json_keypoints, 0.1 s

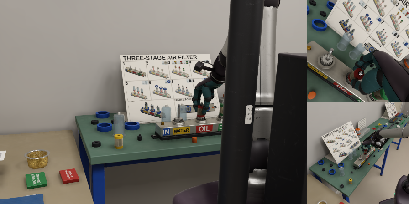R 522 -149 93, 0 7 -100, 100 0 0, 20, tips 14 29 124, 24 64 125, 6 65 125, -10 43 56, -22 42 51. Base. Camera -508 519 409, 88 -41 -23, -41 -91 2
{"arm": {"points": [521.2, -157.5, 212.3, 501.7, -149.4, 92.5, 541.6, -149.3, 92.6], "thumb": [14.4, 29.2, 124.2], "index": [23.9, 63.7, 125.2], "middle": [5.8, 64.6, 124.6], "ring": [-10.1, 43.1, 55.9], "little": [-21.8, 41.6, 51.0]}, "base": [0.0, 0.0, 0.000]}

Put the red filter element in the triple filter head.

{"arm": {"points": [521.5, -157.6, 212.4, 509.0, -149.8, 92.7, 534.3, -149.2, 92.7], "thumb": [14.9, 32.7, 123.3], "index": [23.4, 60.7, 124.2], "middle": [5.8, 63.1, 124.1], "ring": [-10.3, 43.4, 55.8], "little": [-21.4, 41.6, 51.0]}, "base": [0.1, -0.2, 0.000]}
